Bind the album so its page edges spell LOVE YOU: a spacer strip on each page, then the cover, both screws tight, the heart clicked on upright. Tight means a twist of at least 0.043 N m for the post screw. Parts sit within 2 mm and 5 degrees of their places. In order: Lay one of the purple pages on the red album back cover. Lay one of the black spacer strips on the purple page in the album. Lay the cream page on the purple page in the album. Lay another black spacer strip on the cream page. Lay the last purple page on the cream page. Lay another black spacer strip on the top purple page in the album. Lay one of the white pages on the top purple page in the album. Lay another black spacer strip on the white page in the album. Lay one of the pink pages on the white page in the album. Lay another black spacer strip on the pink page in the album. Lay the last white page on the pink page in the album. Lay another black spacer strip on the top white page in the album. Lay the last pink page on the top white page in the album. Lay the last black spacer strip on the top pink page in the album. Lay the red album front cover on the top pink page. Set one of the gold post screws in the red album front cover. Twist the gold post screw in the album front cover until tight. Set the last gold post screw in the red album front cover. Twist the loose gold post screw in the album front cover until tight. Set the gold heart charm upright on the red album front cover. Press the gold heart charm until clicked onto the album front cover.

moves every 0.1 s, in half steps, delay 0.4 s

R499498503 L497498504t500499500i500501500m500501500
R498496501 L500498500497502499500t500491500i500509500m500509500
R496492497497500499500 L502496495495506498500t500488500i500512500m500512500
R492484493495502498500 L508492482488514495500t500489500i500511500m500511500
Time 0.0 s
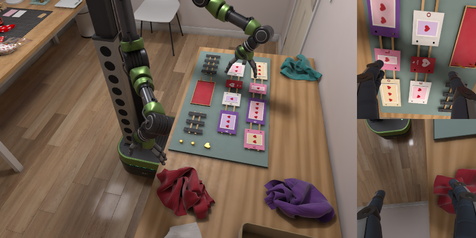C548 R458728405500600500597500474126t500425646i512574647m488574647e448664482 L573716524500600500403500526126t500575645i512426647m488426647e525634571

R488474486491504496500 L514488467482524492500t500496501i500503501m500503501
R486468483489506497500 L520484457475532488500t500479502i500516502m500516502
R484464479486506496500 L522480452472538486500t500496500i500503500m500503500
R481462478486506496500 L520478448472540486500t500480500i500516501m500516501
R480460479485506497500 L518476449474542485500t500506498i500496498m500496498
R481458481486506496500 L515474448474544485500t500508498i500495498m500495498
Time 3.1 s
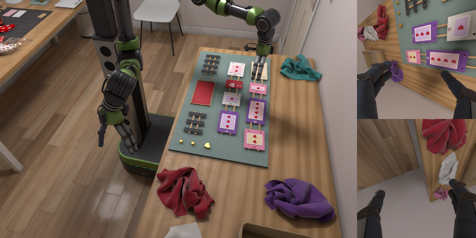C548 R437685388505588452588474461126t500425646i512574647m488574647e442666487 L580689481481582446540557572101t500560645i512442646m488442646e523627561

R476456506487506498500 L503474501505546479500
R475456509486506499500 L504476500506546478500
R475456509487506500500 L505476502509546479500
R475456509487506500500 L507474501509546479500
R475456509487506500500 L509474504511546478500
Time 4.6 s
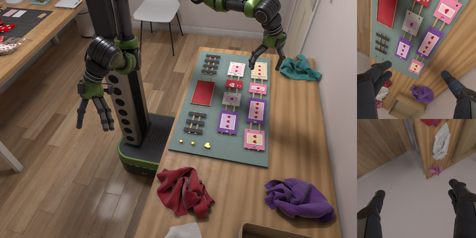C548 R424659391499572431584462460126t500425646i512574647m488574647e439666490 L586675481484597484598517504101t500560645i512442646m488442646e521623555

R490480510496502500500 L510482506509518488500
L505488504505510493500
R496494505
R497496504498500501500
L499498503
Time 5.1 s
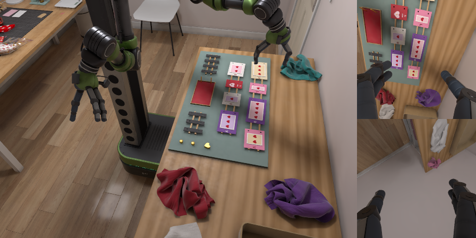C548 R420652393497566425582459460126t500425646i512574647m488574647e439666491 L591669482497600497598502480101t500560645i512442646m488442646e520622553

hold
R497498504
hold
hold
R496498505 L496496505
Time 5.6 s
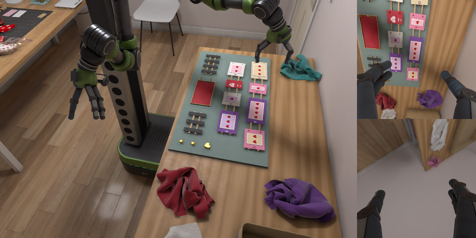C548 R419651394496565424582459461126t500425646i512574647m488574647e439666492 L592668482500600500597500475101t500560645i512442646m488442646e520622553

L495496507
hold
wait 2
R497498504
hold
hold
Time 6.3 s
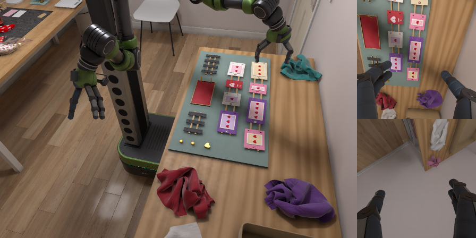C548 R419651394496565424582459461126t500425646i512574647m488574647e439667492 L591668482500600500597500475101t500560645i512442646m488442646e520622553

R497502504 L497502504
R497512504e501514497 L497512504e503508496
R497524504e501528497 L497524504e503522496
R499538503e500542496 L499538503e503536496
R499548503e501550497 L499548503e503544496
R499560503e500556504 L499560503e501550497
R499566503e501558506 L497566504e501554497
R497562504e500558504 L497562504e501554497
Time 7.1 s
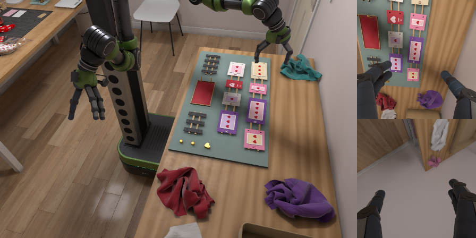C548 R419653394496565424582459461126t500425646i512574647m488574647e439668492 L591670482500600500597500476101t500560645i512442646m488442646e520624554

R497560504e501558502 L497560504e501554497
R497556504e500558500 L497556504e501554497
R499554503e501556497 L497554504e501552497
R499554503e501556497 L497554504e501552497
R499552503e501556497 L499552503e501550497
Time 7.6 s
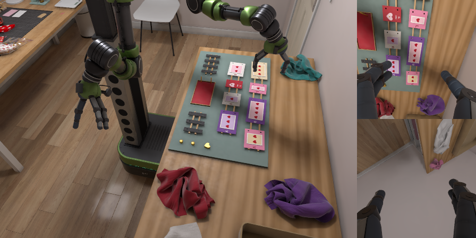C548 R419664394496565424582459461126t500425646i512574647m488574647e439679493 L591682482500600500597500476101t500560645i512442646m488442646e520635554

R497554504e499556498 L499554503e501552497
R497552504e501556497 L499552503e501552497
R497554504e501556497 L497554504e501552497
R499556503e499556498 L497554504e501552497
R499554503e501556497 L497552504e501552497
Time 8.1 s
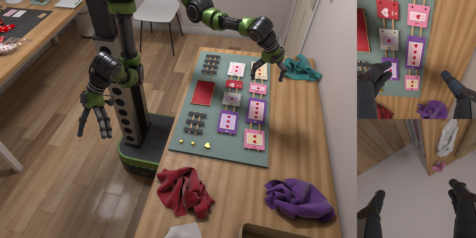C548 R419676394496565424582459461126t500425646i512574647m488574647e439690493 L591693482500600500597500476101t500560645i512442646m488442646e520646554

R499554503e501556497 L497552504e501552497
R499552503e500556496 L499552503e501552497
R498554501e501556497 L499554503e501552497
R496554502e501556497 L499556503e501552497
R496556502e500556500 L496556502e501552497
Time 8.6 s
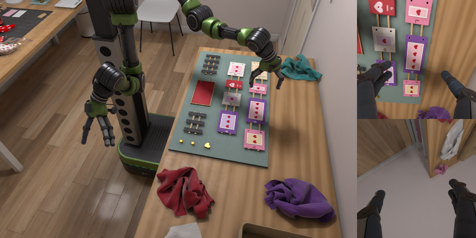C548 R419687394496565424582459461126t500425646i512574647m488574647e439701493 L591704482500600500597500476101t500560645i512442646m488442646e520657554

R497554504e499556498 L496554502e501552497
R499552503e501556497 L496552502e501552497
R499548503e501556493 L499548503e501552497
R499540503e500552487 L499538503e503548496
R499528503e499540489 L499528503e503536496
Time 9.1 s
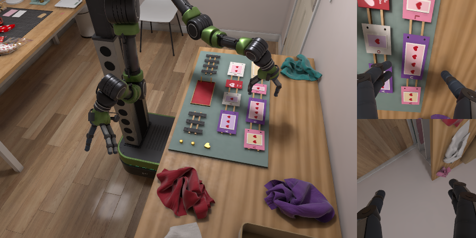C548 R419698394496565424582459461126t500425646i512574647m488574647e439713493 L591716482500600500597500476101t500560645i512442646m488442646e520668554

hold
hold
hold
hold
L496508509500502500500
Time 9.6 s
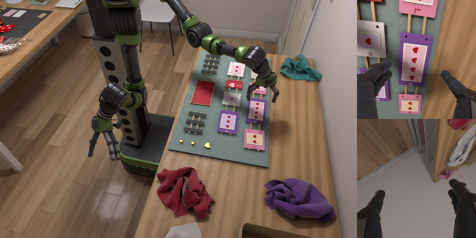C548 R419708394496565424582459461126t500425646i512574647m488574647e439723492 L591725482500600500597500475101t500560645i512442646m488442646e520679553

L493516513500504500500
L492528515
L492538514500504500500
L492550514500504500500
L492556511500504500500
L494558510
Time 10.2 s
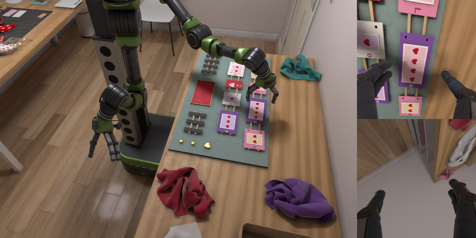C548 R419708394496565424582459461126t500425646i512574647m488574647e439724492 L591727483500600500597500475101t500560645i512442646m488442646e519681554

L497552506
L499538503
L499528503
hold
hold
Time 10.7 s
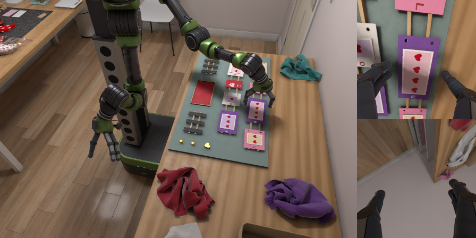C548 R419708394496565424582459461126t500425646i512574647m488574647e439724492 L590736485500600500596500472101t500560645i512442646m488442646e518686556

hold
Lt500495500i500505500m500505500
Lt500494500i500506500m500506500
Lt500494500
Lt500494500i500507500m500507500
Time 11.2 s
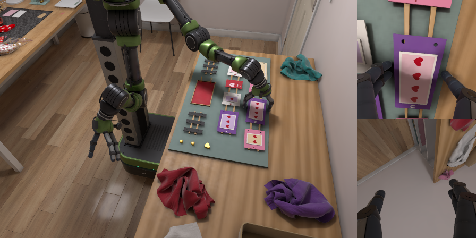C548 R419708394496565424582459461126t500425646i512574647m488574647e439724492 L590742485500600500596500472101t500560645i512442646m488442646e518686557

Lt500494501i500507501m500507501
Lt500497501i500503501m500503501
Lt500494501i500505501m500505501
Lt500490500i500508501m500508501
Lt500490500
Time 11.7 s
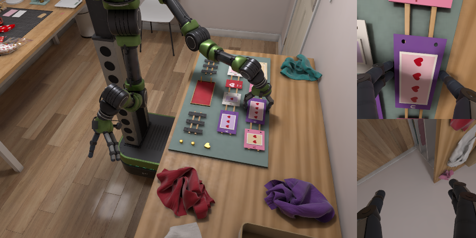C548 R419709394496565424582459461126t500425646i512574647m488574647e439724492 L590742485499600500596501472090t500554645i512446646m488446646e518686557

Li500509501
Lm500509500
Li500509500
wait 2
L497488504
L497470504
L494440506
L484416509
L460406522
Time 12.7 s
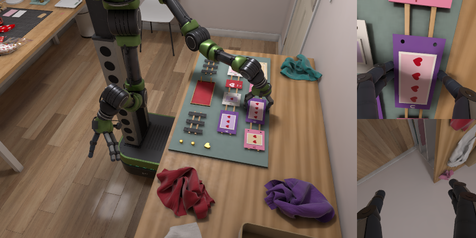C548 R419709394496565424582459461126t500425646i512574647m488574647e439724492 L590742485500600500596500472086t500551646i512448646m488448646e518686557

L433412536
L407436551
L388462563501498502500
L378482569
L374494571
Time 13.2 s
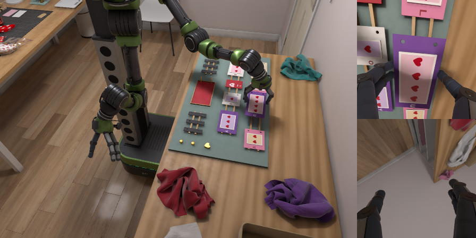C548 R419709394496565424582459461126t500425646i512574647m488574647e439724492 L587729486500600500596500472085t500551646i512448646m488448646e517688557

L372498570
L372500570501498502500
L372500570
L372500570
L374502571504498503500
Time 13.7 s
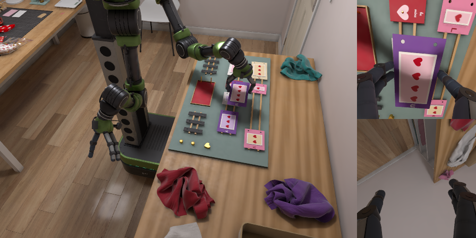C548 R419709394496565424582459461126t500425646i512574647m488574647e439724492 L565722498500600499596500473085t500551646i512448646m488448646e504703566

L380506568
L394516560
L412528548501498502500
L438536533
L463536520
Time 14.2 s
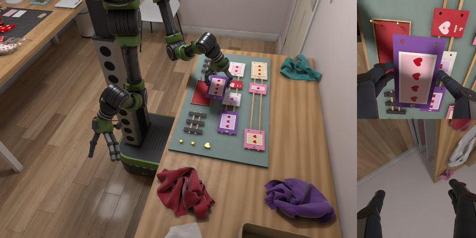C548 R419709394496565424582459461126t500425646i512574647m488574647e439724492 L540723512500600500597500474085t500551646i512448646m488448646e490715578

L483526511
L494514506
hold
hold
hold
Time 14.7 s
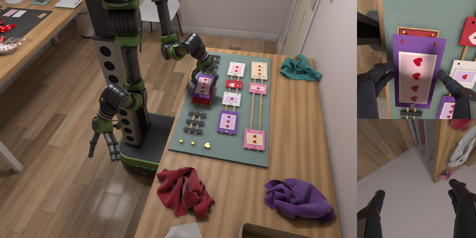C548 R419709394496565424582459461126t500425646i512574647m488574647e439724492 L525728519499600500597501475085t500551646i512448646m488448646e481721588

L501500511498500501500
L503502519
L504502525496498500500
L503502523
L503504519
L501506511
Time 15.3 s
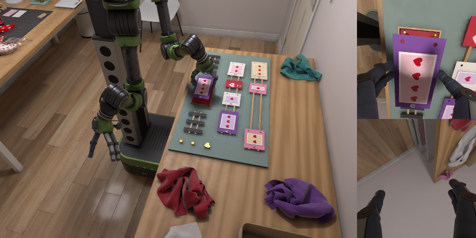C548 R419709394496565424582459461126t500425646i512574647m488574647e439724492 L525729520499600500597501475085t500551646i512448646m488448646e480722590

L501508506
L499508503
L499510503
L499510503
hold
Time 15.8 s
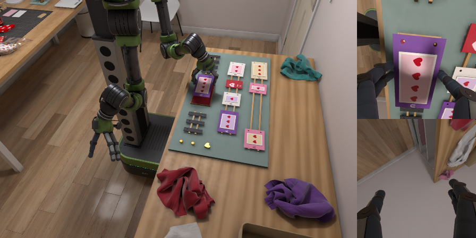C548 R419709394496565424582459461126t500425646i512574647m488574647e439724492 L526730523499600499597501476085t500551646i512448646m488448646e479723593

hold
hold
hold
hold
L499506503
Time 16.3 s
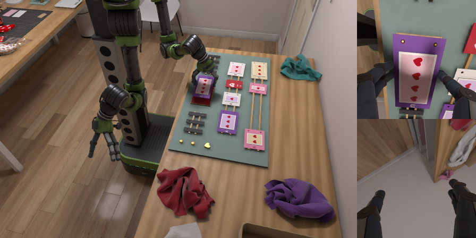C548 R419709394496565424582459461126t500425646i512574647m488574647e439724492 L526732523499600499597501476085t500551646i512448646m488448646e479723594

L497512504
L497518504
L498518501
L498518501
L498518501
L498520501
L498518501
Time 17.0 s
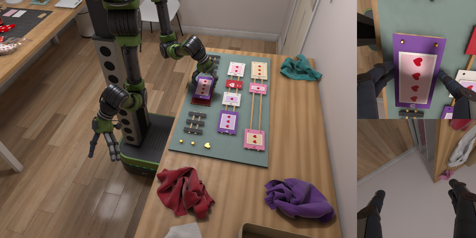C548 R419709394496565424582459461126t500425646i512574647m488574647e439724492 L526734524499600499597501476085t500551646i512448646m488448646e478723595

L497514499
hold
hold
Lt500493500i500506500m500506500
Lt500498500i500502500m500502500
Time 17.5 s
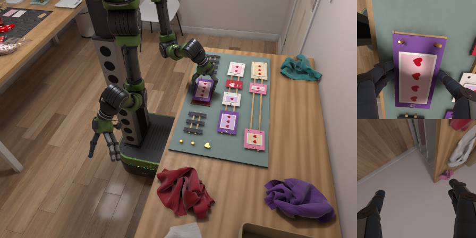C548 R419709394496565424582459461126t500425646i512574647m488574647e439724492 L526738523499600499597501476085t500551646i512448646m488448646e477724597

Lt500501500i500499500m500499500
Lt500502500i500498500m500498500
Lt500503500i500497500m500497500
Lt500504500i500496500m500496500
Lt500505500
hold
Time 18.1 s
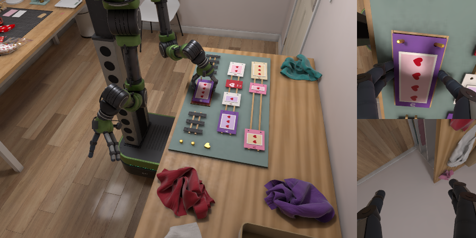C548 R419709394496565424582459461126t500425646i512574647m488574647e439724492 L526739523499600499597501476088t500552645i512447646m488447646e477724597

hold
hold
hold
hold
hold
hold
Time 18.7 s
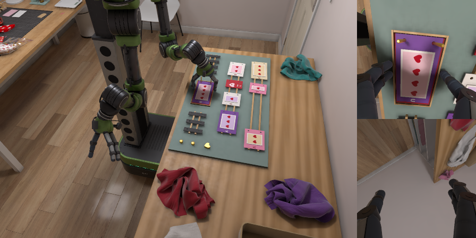C548 R419709394496565424582459461126t500425646i512574647m488574647e439724492 L526739523499600499597501476098t500558645i512443646m488443646e477724597

L499480503t500502500i500498500m500498500
L500460504
L502432512
L506420528
L514424559
L522442591
L528466614502500499500
L532486626
L533500628
